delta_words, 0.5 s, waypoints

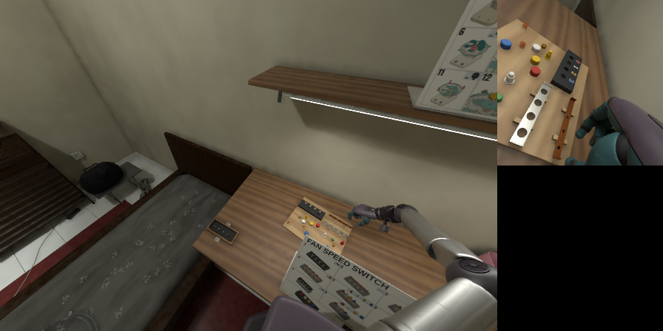R 560 820 434, 0 100 0, -64 0 76, 15, tips 15 26 124, 15 68 125, 6 44 75, -10 40 66, -22 39 60. Base. Camera 895, 0 69 73, 100 0 0

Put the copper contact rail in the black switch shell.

R left 2 down 47 near 2 tipaway 0 open 1t500500501i500500500m500500500r500500500l500500500 B500500500
